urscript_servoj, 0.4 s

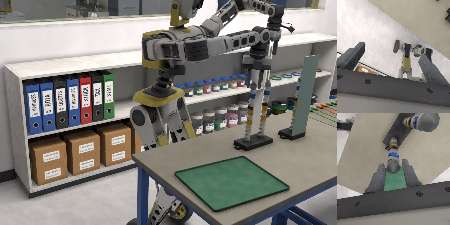R joints 101 24 -87 88 -80 98 -53, 462 -76 279, 0 0 -100, 88 47 0, 34. L joints -19 126 29 109 124 -84 32, 378 317 332, 0 0 -100, 0 -100 0, 110. Torso joints 397. Base. Camera 1030 -1572 741, -51 78 -36, 83 56 4
servoj([1.7565, 0.4221, -1.5097, 1.5382, -1.4005, 1.7110, -0.9285]) # right
rq_move(177) # right
servoj([-0.3287, 2.2047, 0.5011, 1.9011, 2.1657, -1.4674, 0.5627]) # left
rq_move(0) # left
set_torso([0.397])
set_base([0.000, 0.000, 0.0000])

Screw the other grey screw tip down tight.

servoj([1.7198, 0.4170, -1.4598, 1.5377, -1.4365, 1.7471, -1.8204]) # right
set_base([0.000, 0.000, -0.0001])
